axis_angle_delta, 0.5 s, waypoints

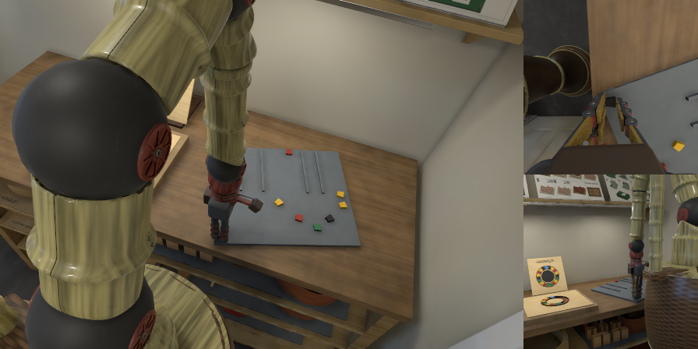R 418 74 921, 0 0 -100, 97 25 0, 21. Base. Camera -10 -185 1768, 60 24 -76, 49 -86 11

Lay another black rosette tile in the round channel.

position: 2.0 8.4 3.6; rotation: -0.06 -0.27 -0.96 4.3; gripper: 1.6
